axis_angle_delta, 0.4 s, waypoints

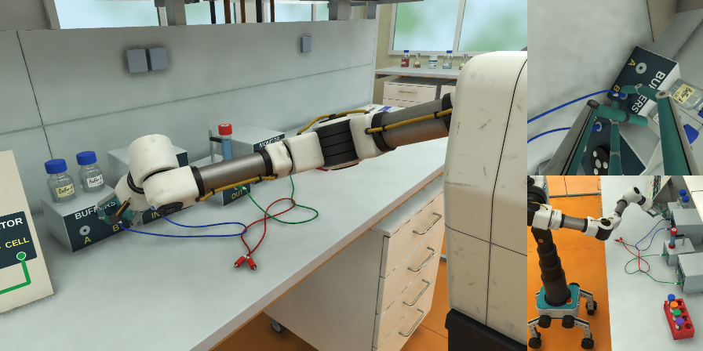R 750 203 53, 70 10 -70, 70 9 71, 50, tips 0 54 154, 17 10 199, -17 10 200. Camera -66 409 476, 72 -58 -38, -64 -77 -4

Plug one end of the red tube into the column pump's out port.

position: -6.3 -1.9 4.5; rotation: -0.05 0.00 1.00 28.2; gripper: 5.0; thumb: 0.0 0.0 0.0; index: -0.1 0.0 -0.1; middle: 0.0 -0.1 -0.1
